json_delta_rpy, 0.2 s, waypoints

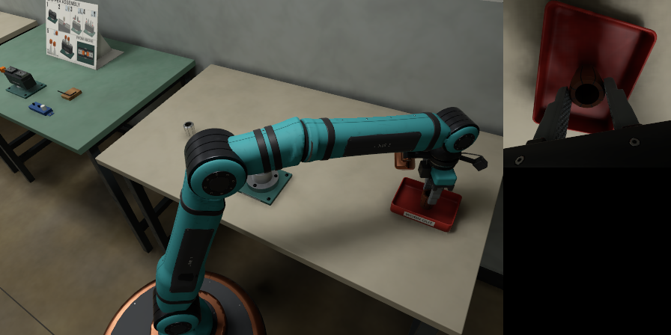R 657 -488 65, 0 0 -100, -83 -55 0, 39. Camera -106 -589 881, 50 50 -71, 62 -78 -11

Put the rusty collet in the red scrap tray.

{"arm": {"position": {"x": 0.3, "y": -0.3, "z": -6.1}, "grip": 0.26}}
